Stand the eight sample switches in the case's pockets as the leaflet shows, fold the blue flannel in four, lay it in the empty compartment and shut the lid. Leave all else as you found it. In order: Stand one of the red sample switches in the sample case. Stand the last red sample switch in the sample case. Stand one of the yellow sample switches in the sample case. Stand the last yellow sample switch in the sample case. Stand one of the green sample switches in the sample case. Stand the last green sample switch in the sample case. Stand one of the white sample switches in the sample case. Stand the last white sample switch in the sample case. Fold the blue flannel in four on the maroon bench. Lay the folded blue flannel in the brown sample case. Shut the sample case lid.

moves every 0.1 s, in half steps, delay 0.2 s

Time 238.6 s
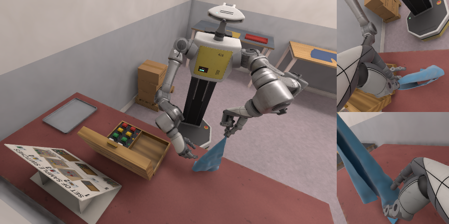C545 R552677354579562504505500400022t514524635i517578636m507547580r489544571e507678461 L574623345482590460532467411000t518451633i517441636m507451568r489453560e650590397

Lt505462477
Lt505462477
Lt505462477
Lt505462477
R502494504 Lt505462477
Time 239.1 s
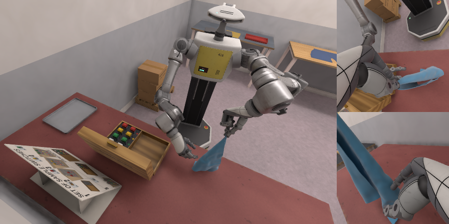C545 R552677354579562504505500400022t514524635i517578636m507547580r489544571e507678461 L574623345482590460532467411000t518451633i517441636m507451568r489453560e650590397

R511472511500508500500t499496500i499503500e499504503 Lt505462477
R522448517500520500500t499494500i499505500e490506508 Lt505462477
R531434522500524500500e497508510 Lt505462477
R533432523500524500500e512506504 Lt505462477
R535438518500524500500e509498496 Lt505462477
R539446510500522500500e504492490 Lt505462477
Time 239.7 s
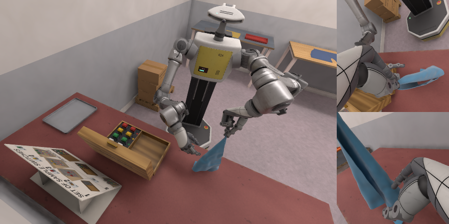C545 R557667357578562493491500400030t513518635i516583636m507547580r489544571e507680463 L574623345482590460532467411000t518451633i517441636m507451568r489453560e650590397

R540460499500516500500e501486482 Lt505462477
R539472491499512498500e502482478 Lt505462477
R537484485e506482478 Lt505462477
R533494485500500500500 Lt505462477
R530504488500494500500 Lt505462477
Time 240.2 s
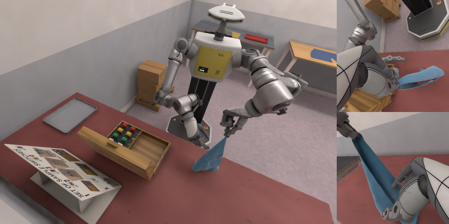C545 R566656356576562480475500403031t513518635i516583636m507547580r489544571e508677459 L574623345482590460532467411000t518451633i517441636m507451568r489453560e650590397

R528508489498488501500e495484483 Lt505462477
R527512491500484500500e487480484 Lt505462477
R523514493500484500500e490482487 Lt505462477
R514508498499490498500 Lt505462477i511548469
Lt505462477
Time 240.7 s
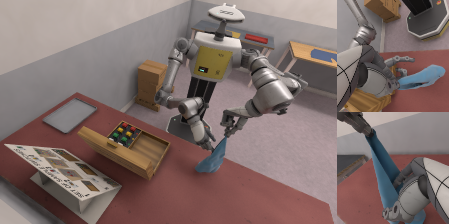C545 R574658353578562488484500401031t513518635i516583636m507547580r489544571e508673455 L574623345482590460532467411000t518451633i517441636m507451568r489453560e650590397

R500498504500498500500 Lt505462477
R499498503 Lt505462477
Lt505462477
Lt505462477
Lt505462477
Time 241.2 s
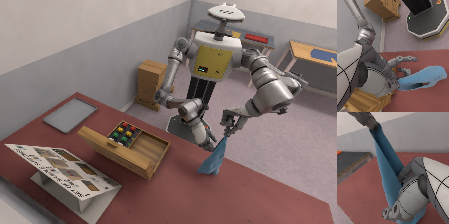C545 R575659353578562490488500401031t513518635i516583636m507547580r489544571e508673455 L574623345482590460532467411000t518451633i517441637m507451568r489453560e650590397

Lt505462477
Lt505462477
Lt505462477
Lt505462477
Lt505462477
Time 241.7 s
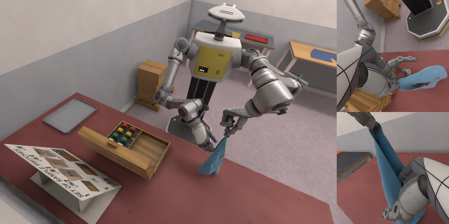C545 R575659353578562490488500401031t513518635i516583636m507547580r489544571e508673455 L574623345482590460532467411000t518451633i517441637m507451568r489453560e650590397

Lt505462477
Lt505462477
Lt505462477
Lt505462477
Lt505462477
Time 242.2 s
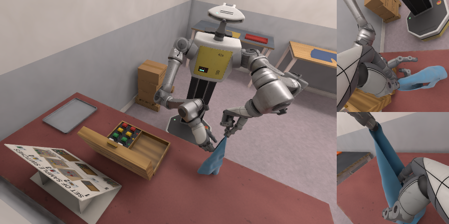C545 R575659353578562490488500401031t513518635i516583636m507547580r489544571e508673455 L574623345482590460532467411000t518451633i517441637m507451568r489453560e650590397

Lt505462477
R501504502500498500500t500502500i500499500 Lt505462477
R501520502500492500500 Lt505463477
R502534504500484500500 Lt505463477
R500542504500480500500 Lt505462477
R499542503498480501500t500501500i500498500 Lt505462477
R499542503498480501500t500502500 Lt505462477
R500540504500480500500 Lt505463477
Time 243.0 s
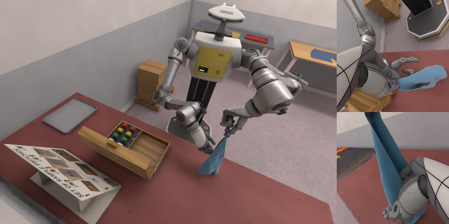C545 R576667353579562499499500400028t513520635i516582636m507547580r489544571e505672455 L574623345482590460532467411000t518451633i517441637m507451568r489453560e650590397

R498540505500480500500 Lt505463477
R498540505500480500500t500501500i500498500 Lt505462477
R495538504500482500500t500502500 Lt505462477
R495534504500482500500 Lt505462477
R498532505500484500500 Lt505463477
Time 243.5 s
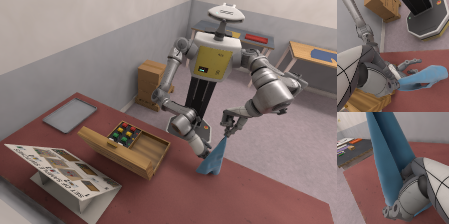C545 R575678355577562513517500402025t514522635i516580636m507547580r489544571e503670454 L574623345482590460532467411000t518451633i517441637m507451568r489453560e650590397

R498528505500486500500 Lt505463477
R500516504500492500500 Lt505462477
Lt505462477
Lt505462477
R499496503 Lt505463477
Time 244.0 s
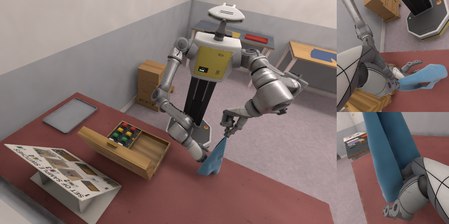C545 R575685355576561522528500404023t514523635i516579636m507547580r489544571e504669453 L574623345482590460532467411000t518451633i517441637m507451568r489453560e650590397

Lt505463477
Lt505462477
Lt505462477
Lt505462477
Lt505463477
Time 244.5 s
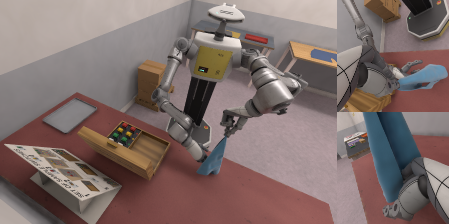C545 R575685355576562522528500404023t514523635i516579636m507547580r489544571e504669453 L574623345482590460532467411000t518451633i517441637m507451568r489453560e650590397

Lt505463477
Lt505462477
Rt500502500i500498500 Lt505462477i511548469
R497498499t501505500i500494500 Lt505462477
R493500494t501506500i500493500 Lt505463477
R490498491t501506500i500493500 Lt505463477
R489498489t501506498i501493498 Lt505462477
R493498492t500501500i500497500 Lt505462477
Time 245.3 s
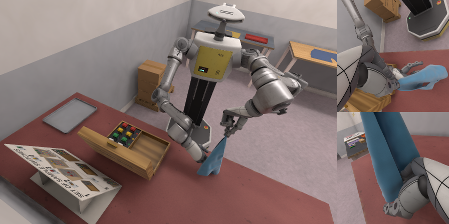C545 R573685354576562522528500404014t515529635i516572636m507547580r489544571e504668452 L574623345482590460532467411000t518451633i517441637m507451568r489453560e650590397

Rt500501499i500497499 Lt505463477
Rt500509498i501490498m500500498r500500498 Lt505463477
Rt500499500i500499500m499500500r499500500 Lt505462477
Rt500500501i500500501m500500501r500500501 Lt505462477
Rt500500501i500500501m500500501r500500501 Lt505462477
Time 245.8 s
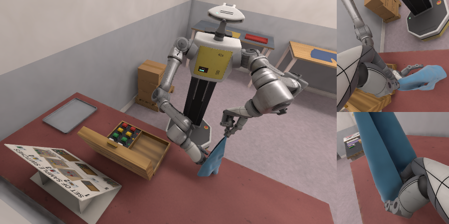C545 R573685353576562522528500404002t516536633i517563634m507547579r489544570e504667451 L574623345482590460532467411000t518451633i517441637m507451568r489453560e650590397

Ri500497501 Lt505463477
Rt500504500i500496500 Lt505463477
Rt501504500i501495500 Lt505462477
Ri501494500 Lt505462477
Rt501504500i501495500 Lt505462477
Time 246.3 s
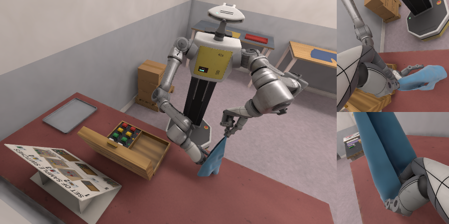C545 R573685353576562522528500404000t516538634i517561636m507547580r489544571e504667451 L574623345482590460532467411000t518451633i517441637m507451568r489453560e650590397

Ri500494499 Lt505463477
Rt501503500i501494498 Lt505463477
Rt501504500 Lt505462477
Rt501505500 Lt505462477
Rt501506500i500498500 Lt505462477
Rt502513496i502488496m500500499r500500499 Lt505463477
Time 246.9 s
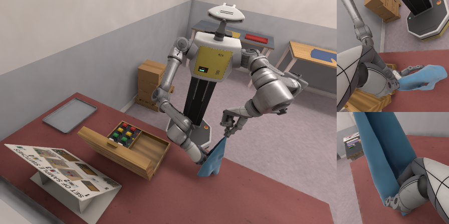C545 R573685353576562522528500404000t517540635i518556636m507547580r489544571e504667451 L574623345482590460532467411000t518451633i517441637m507451568r489453560e650590397

Rt503530487i505471486m500500497r500500497 Lt505463477
Rt506544475i509457473m500500496r500500497 Lt505462477
Rt507545474i509457471r500500497 Lt505462477
Rt506545473m500500497r500500497 Lt505462477
Rt507545474m500500497r500500497 Lt505463477
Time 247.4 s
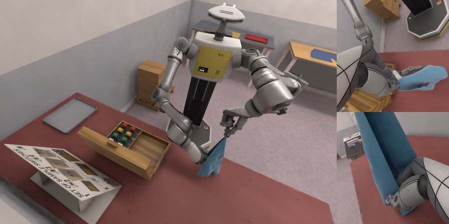C545 R573685353576562522528500404000t517541635i519555635m507547577r489544568e504667451 L574623345482590460532467411000t518451633i517441637m507451568r489453560e650590397

Rt507545474m500500497r500500497 Lt505463477
Rt507545474m500500497r500501497 Lt505462477
Rt507545474m500500497r500501497 Lt505462477i511548469
Rt507545474m500500497r500501497 Lt505462477
Rt507545474m500500497r500501498 Lt505463477
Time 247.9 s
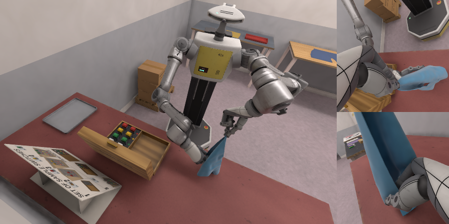C545 R573685353576562522528500404000t517541635i519554635m507547572r489544563e504667451 L574623345482590460532467411000t518451633i517441637m507451568r489453560e650590397

R499498503t507545474m500501498 L500498504500498500500t505463477
R491490504494498507500t507545474m500501498r500502499 L506498509504482509500t505462477
R480482504489496515500t507545474m500501499 L512500514508462519500t505462477
R477478503485494521500t507545474 L518502518510450524500t505463477
R477478501485494521500t507545474 L519500520509448527500t505463477
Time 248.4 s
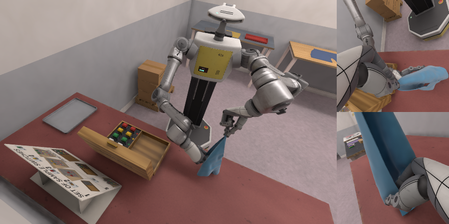C545 R571685353574564521529498404000t517541635i519554635m507548568r489546561e502666451 L575623345482590460541470414000t518450633i517441637m507451568r489453560e656592397

R475478502486494519500t507545474 L517500521509448529500t505463477
R473480502486494519500t507545474 L516500519509448529500t505463477e580526515
R474478504484494519500t507545474 L516502519509448529500t505463477e577522519
R476478503485494521500t507545474 L515500520509448529500t505463477e571522521
R480476498487494520500t507545474 L515502522511448528500t505463477e571522525
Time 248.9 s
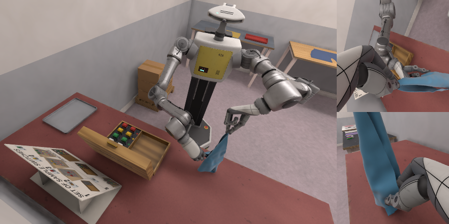C545 R564680352560579515535491407000t517541635i519554635m507548568r489547560e497662450 L579623350481589458580490442000t518450633i517441637m507451568r489453560e678599401

R486476493487494520500t507545474 L517502521511448526500t505463477
R491474484485494521500t507546474 L517506521512448525500t505463477
R500472478483494522500t507546474 L516506524514448524500t505463477i511548469
R506472472483494522500t507546474 L517506526513448523500t505463477
R510472470485494521500t507546474 L519508525513448523500t505463477
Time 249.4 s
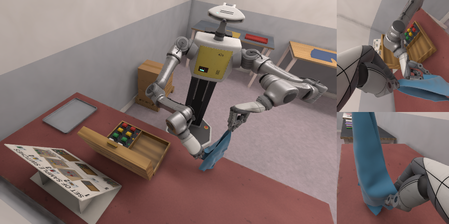C545 R559675349543590506542486410000t517541635i519554635m507548568r489547560e495655447 L583624354481588457598514485000t519450633i517441637m507451568r489453560e695603408

R510472470485494521500t507546474 L519508525515448522500t505463477
R508470471482494520500t507546474 L516508524515448522500t505463477
R508470471482494520500t507546474 L516508524515448522500t505463477
R510470470483494522500t507546474 L516508524515446522500t505463477
R512468471483494522500t507546474 L516508524515446520500t505463477
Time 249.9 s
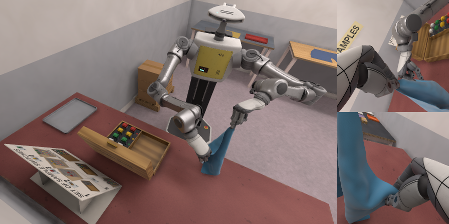C545 R561668340526596494550481415000t517541635i519554635m507548568r489547560e499647440 L588627360482590461589532533000t518450633i517441637m507451568r489453560e702613413

R515462472483494522500t507546474 L516510524516446517500t505463477
R519452477482494525500t507546474 L515510526517444515500t505463477
R524444479480494525500t507546474 L515512526518442512500t505463477
R527438482478492526500t507546474 L515514526517442510500t505463477
R530436484480492525500t507546474 L514514524519442510500t505463477
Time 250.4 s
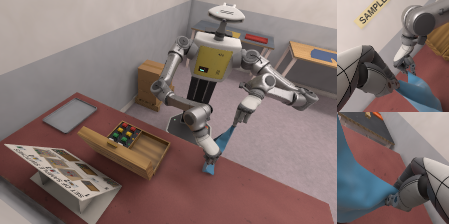C545 R565659332506598480559480422000t517540635i519554635m507548568r489547560e505638434 L593629366484593466555537575000t518450633i517441637m507451568r489453560e698622411

R530436484481492527500t507546474 L514514524521442509500t505463477
R530436484481492527500t507546474 L514514524520442507500t505463477e442506474
R528438484478492526500t507546474 L517514526520442507500t505463477e453480476
R528438484480494525500t507546474 L516512524520444507500t505463477e465454478
R519458492487496516500t507546474 L509508518512462504500t505463477e481458484
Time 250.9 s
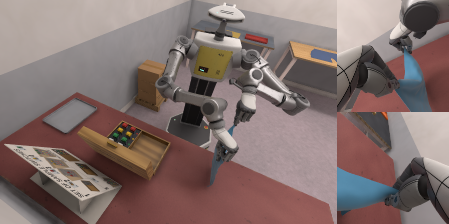C545 R572642326486592462569482430000t517540635i519554635m507548568r489547560e512627429 L597634372488596475506526596000t518450633i517441637m507451568r489453560e686624406

R508480499494498507500t507546474 L504502509t505463477
Rt507546474 L500500504503496497500t505463477
Rt507546474 Lt505463477
Rt507546474 Lt505463477
Rt507546474 Lt505463477
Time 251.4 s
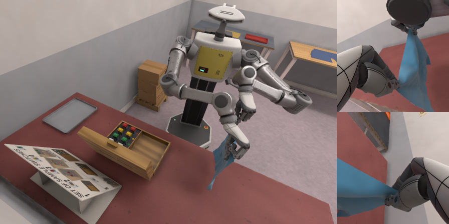C545 R575636323478586455572483433000t517540635i518554635m507548568r489547560e515623427 L599635375490597480484519597000t519450633i517441637m507451568r489453560e684619404

Rt507546474 Lt505463477
R498498505t507546474 Lt505463477
Rt507546474 L497498503t505463477
R495498504t507546474 Lt505463477
Rt507546474 Lt505463477
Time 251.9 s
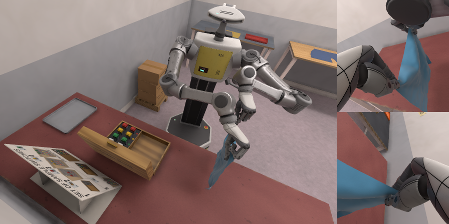C545 R575636324478586455572483433000t517540635i518554635m507548568r489547560e515623427 L600635375491598480484518597000t519450633i517441637m507451568r489453560e684619404

Rt507546474 Lt505463477
Rt507546474 Lt505463477
Rt507546474 Lt505463477
Rt507546474 Lt505463477
Rt507546474 Lt505463477
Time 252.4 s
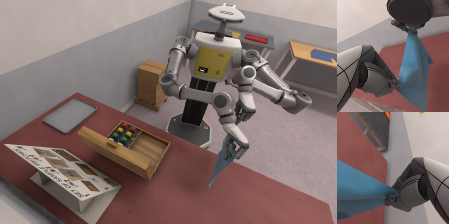C545 R575636324478586455572483433000t517540635i518554635m507548568r489547560e514623427 L599635375491598480484518597000t519450633i517441637m507451568r489453560e684619404

Rt507546474 Lt505463477
Rt507546474 Lt505463477
Rt507546474 Lt505463477
Rt507546474 Lt505463477
Rt507546474 Lt505463477
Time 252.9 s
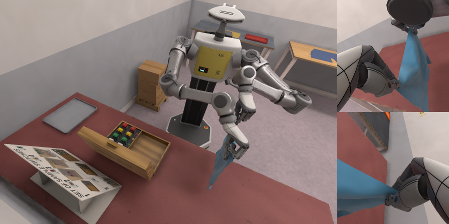C545 R575636324478586455572483433000t517540635i518554635m507548568r489547560e514623427 L599635375491598480484518597000t519450633i517441637m507451568r489453560e684619404

Rt507546474 Lt505463477
Rt507546474 Lt505463477
Rt507546474 Lt505463477
Rt507546474 Lt505463477
Rt507546474 Lt505463477
Rt507546474 Lt505463477
Rt507546474 Lt505463477
Rt507546474 Lt505463477
Rt507546474 Lt505463477
Rt507546474 Lt505463477
Rt507546474 Lt505463477
Rt507546474 Lt505463477
Rt507546474 Lt505463477i511548469
Rt507546474 Lt505463477
Rt507546474 Lt505463477
Rt507546474 Lt505463477
Rt507546474 Lt505463477
Rt507546474 Lt505463477
Rt507546474 Lt505463477
Rt507546474 L498496505t505463477
R500508504t507546474 L500498511t505463477e504494500
R499518507t507546474 L502500516t505463477e512486502
R496526510t507546474 L503502518t505463477e512484502
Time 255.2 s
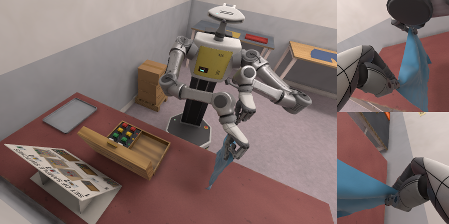C545 R575636324478586455572483433000t517540635i518554635m507548568r489547560e514624427 L599635376491598480484518597000t519450633i517441637m507451568r489453560e684618404

R492526512t507546474 L499504520t505463477e509486501
R486530512499500498500t507546474 L489514520t505463477e497486497
R476532514t507546474 L478524520t505463477e489484494
R468536517t507546474 L469534519t505463477e479488491
R464540519t507546474i509458472 L464538519t505463477e474488489
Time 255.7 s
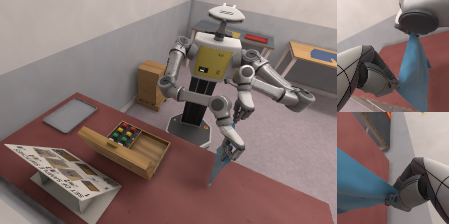C545 R573643326479586454572482433000t517541635i518554635m507548568r489547560e510630430 L599638380491597480484519597000t518450633i517441637m507451568r489453560e684614403

R463548521t507546474 L460550523t505463477e469484487
R458558524t507546474 L454558525t505463477e457486485
R452562526t506546474 L447564528t505463477e441482483
R447568528t506546474 L442570532t505463477e430490483
R445574529t506546474 L440576533t505463477e429520486
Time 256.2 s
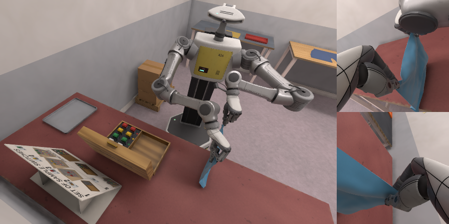C545 R563656330479586454572482433000t517541635i518554635m507548568r489547560e501640436 L589651384491598480484519597000t518450633i517441637m507451568r489453560e673610399

R442572528t506546474 L440574533t505463477e427544491
R443570530t506546474 L438574534t505463477e424544494
R439564531t506546474 L434568535t505463477e412522497
R436558534t506546474 L431562537t505463477e414524500
R434550535t506546474 L431554537t505463477i511549469e417538508
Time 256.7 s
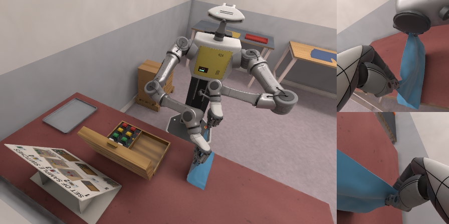C545 R549675337479586454572482433000t517541635i518554635m507548568r489547560e490652448 L573671392491598480484518597000t518450633i517441637m507451568r489453560e652617396

R434542535t506546474 L431550537t505463477e421544513
R433540536t506546474 L429544537t505463477e421542517
R433538536t506546474 L428542540t505463477e420538522
R434536533t506546474 L431540539t505463477e425534524
R457522522t506546474 L455528527t505463477
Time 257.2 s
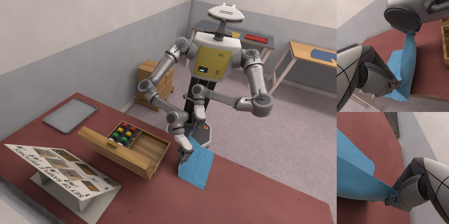C545 R531688345479586454572482433000t517541635i518554635m507548568r489547560e477657461 L554685401491598480484518597000t519450633i517441637m507451568r489453560e630627400

R485508510t506546474 Lt505463477
Rt506546474 L503498501t505463477
Rt506546474 Lt505463477
R503498501t506546474 Lt505463477
Rt506546474 Lt505463477
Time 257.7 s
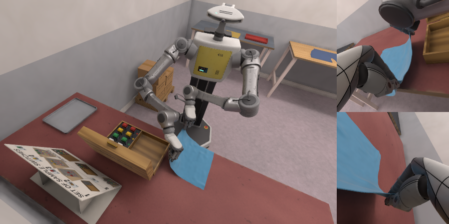C545 R523692349479586454572482433000t517541635i518554635m507548568r489547560e474658465 L546690405491598480484518597000t519450633i517441637m507451568r489453560e623630402

R500498500t506546474 L500498500498500501500t505463477
Rt506546474 L502496499t505463477
Rt506546474 Lt505463477
Rt506546474 Lt505463477
R503498501t506546474 Lt505463477
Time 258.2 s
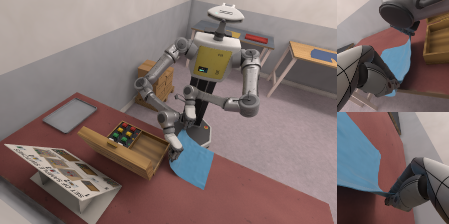C545 R523692349479587455572482433000t517541635i518554635m507548568r489547560e474658464 L545690405491597479484519597000t519450633i517441637m507451568r489453560e623630402

Rt506546474 Lt505463477
Rt506546474 Lt505463477
Rt506546474 Lt505463477
R515494494502500504500t506546474 L519494492502500504500t505463477
R540486477505500511500t506546474 L547486472505500511500t505463477
R565480463509500516500t506546474 L574480453509500516500t505463477e612480474
R575480457510500520500t506546474 L586478446510500520500t505463477e634476478
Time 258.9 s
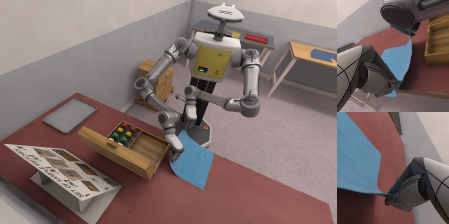C545 R526691347477586456573485433000t517541635i518554635m507548568r489547560e477657461 L549688402488597481483517597000t519450633i517441637m507451568r489453560e630629400

R573484457508500520500t506546474 L585484448510500520500t505463477e634480489
R569494461508500519500t506546474 L582496452509500518500t505463477e632488500
R566506465509500518500t506546474 L577510456509500518500t505463477e627496511
R563516464509500518500t506546474 L575522457509500518500t505463477e620504520
R561524464508500519500t507546474 L571532458507500517500t505463477e610510527
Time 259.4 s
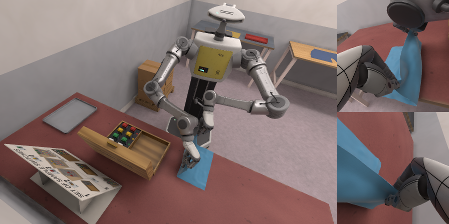C545 R544689336462585463574504432000t517540635i518554635m507548568r489547560e495650443 L570687390471595489481506598000t519450633i517441637m507451568r489453560e663625399

R556532468507500517500t506546474 L568540460507500517500t505463477e599512531
R551532473505500513500t506546474 L560542467505500513500t505463477
R542534481504500509500t506546474 L549542476504500509500t505463477
R535534486500500506500t506546474 L539540480503500507500t505463477
R530536488500498504500t506546474 L534542482502500506500t505463477
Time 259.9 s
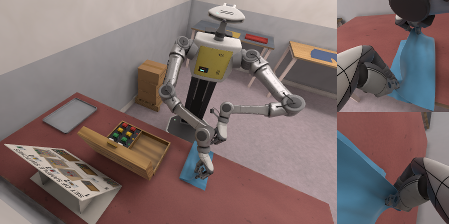C545 R558697328451581468572518433000t517541635i518554635m507548568r489547560e518646434 L586697380460591494481498598000t519450633i517441637m507451568r489453560e687628407

R522530491t507546474 L529536486502500504500t505463477
R514514497500500500500t507546473 Lt505463477
Rt507546473 L504504500t505463477
Rt507546474i509460473 Lt505463477e497496497
R494494502t507545474 L494498502t505463477
